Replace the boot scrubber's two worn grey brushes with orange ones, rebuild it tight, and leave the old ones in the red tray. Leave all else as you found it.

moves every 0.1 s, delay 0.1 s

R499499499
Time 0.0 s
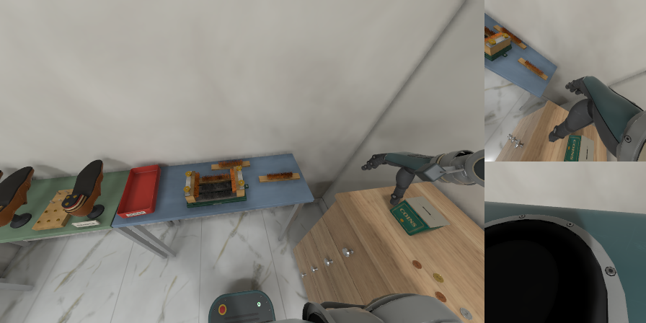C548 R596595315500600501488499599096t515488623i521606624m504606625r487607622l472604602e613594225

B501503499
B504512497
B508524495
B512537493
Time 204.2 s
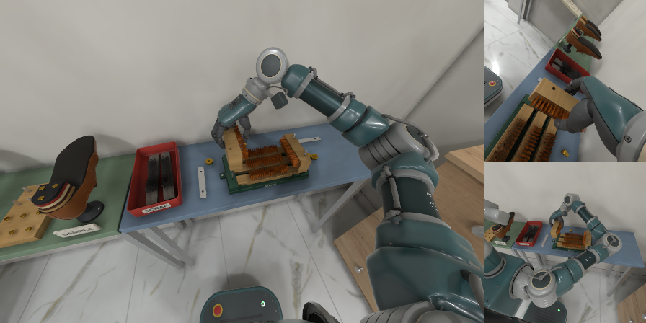C548 R491581342499600502403500477052t514513625i524580625m507580625r490543555l478542551e579560310

R499505499
R499506499
R499506499
hold
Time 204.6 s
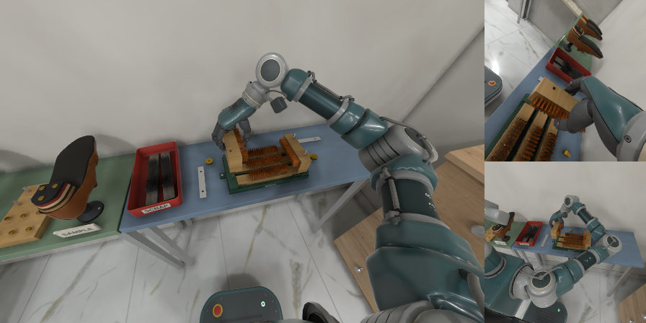C548 R491583342499600502403500477052t515513625i524580625m507580625r490543555l478542551e580561309

hold
hold
R499500498
R500503499
R500510499
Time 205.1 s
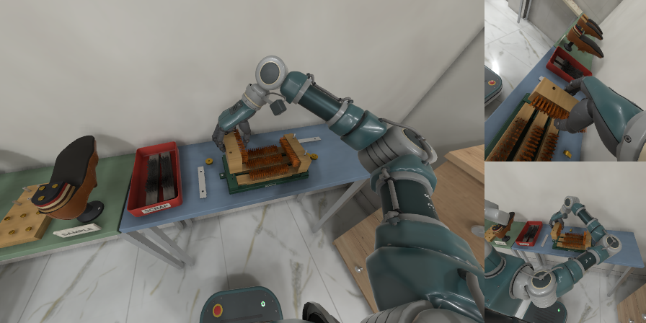C548 R491584342499600502403500477052t515513625i524580625m507580625r490543555l478542551e580562309

R499517499
R499522498
R499523498e502510497
R499524498e502508497
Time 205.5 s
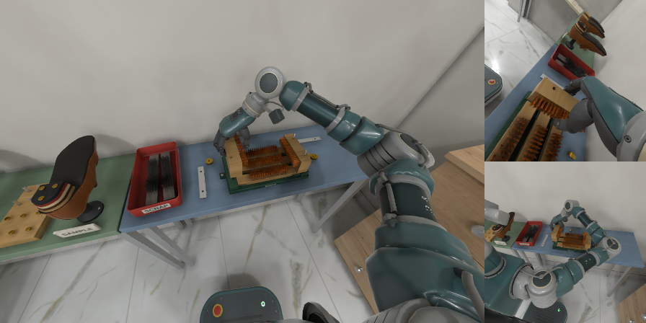C548 R491591342499600502403500477052t515513625i524580625m507580625r490543555l478542551e580565309

R499522499
R499518499
R499513498
R499507498
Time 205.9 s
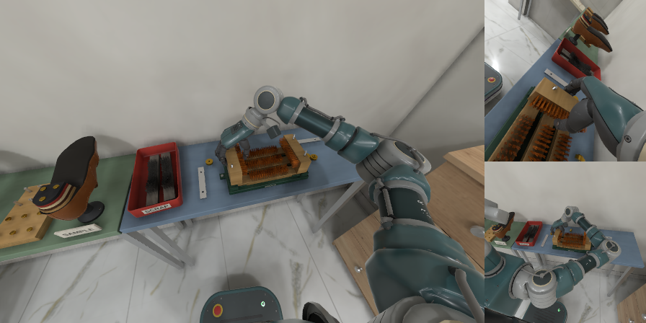C548 R491601342499600502403500477052t515513625i524579625m507580625r490543555l478542551e581569307

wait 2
R499500499t501511499i499495500m500495499
Rt501500500i500500501m500499500
Rt500499500i500501500m500501500
Rt500499500i500502500m500502500
Rt500499500i500502499m500502500
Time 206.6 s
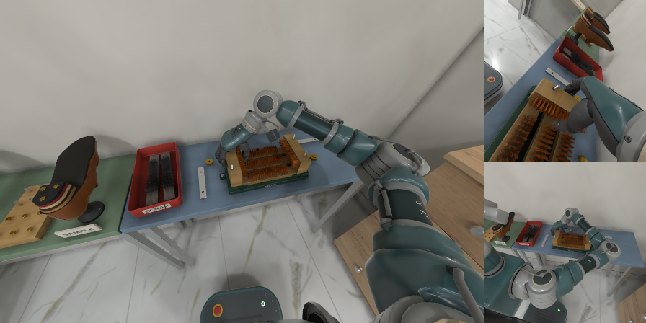C548 R491603342499600502403500477056t515510625i524581626m507581625r490543555l478542551e581570307

Rt500498500i500503500m500503500
Rt500495500i500505500m500504500r500498504l500499503
Rt500497500
Rr500498507l501498506
Rr500500504l500499503
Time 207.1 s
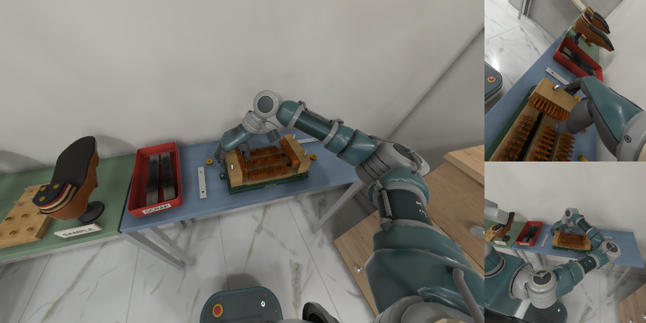C548 R491603342499600502403500477064t515507625i524586626m507586625r490541559l478541553e581570307

Rr500500504
Rl500500502
Rr500500502
Rr500500502
R500494499l500500502
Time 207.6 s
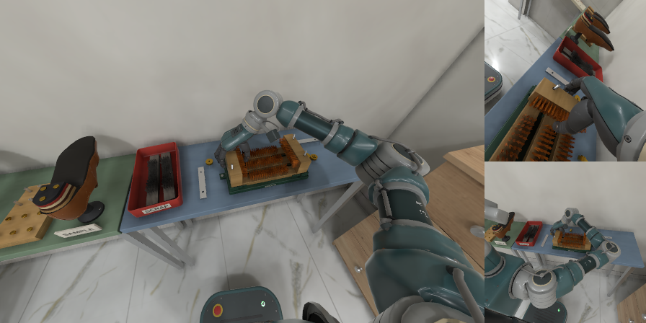C548 R491603342499600502403500477064t515507625i524587626m507586625r490541564l478540558e581570307

R500483499r500499501
R499474499
R498472499l501499501
R499478499
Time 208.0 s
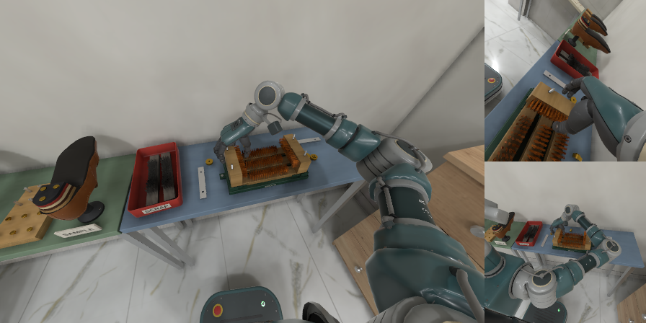C548 R491596342499600502403500477064t515507625i524587626m507586625r490540566l478540559e581568308

R500489499
hold
R499500499
hold
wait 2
